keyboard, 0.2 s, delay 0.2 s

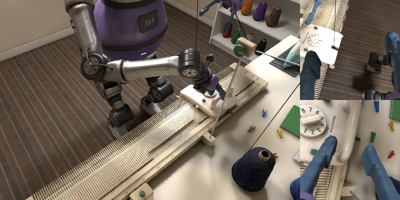R 253 611 570, 61 78 13, 60 -34 -73, 41. L 252 457 809, -59 57 -57, -81 -37 46, 100. Camera 1495, 0 75 66, 100 0 0

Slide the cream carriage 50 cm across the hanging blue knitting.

R> d7 f10 w1 x7
